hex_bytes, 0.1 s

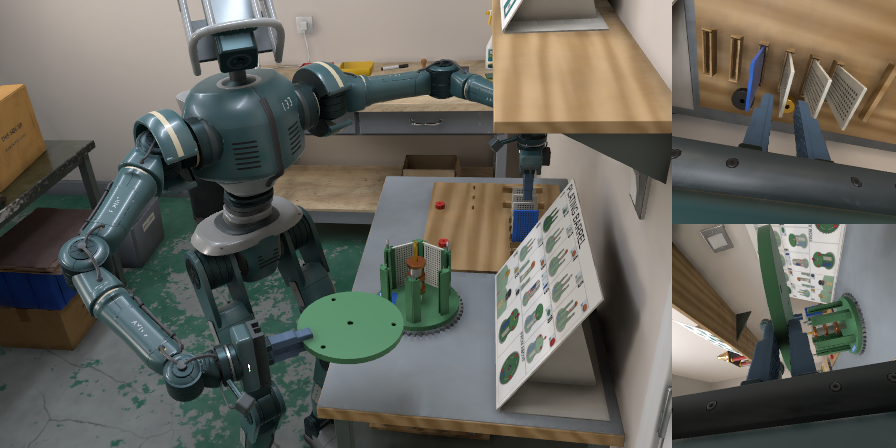R -113 720 858, 93 2 38, -2 100 0, 12. L 402 758 1396, 0 100 0, 21 0 98, 22. Base. Camera 905, -4 50 86, 100 8 0

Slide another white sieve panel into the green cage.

800800800800800800FF280980389A800800800CC3800800800
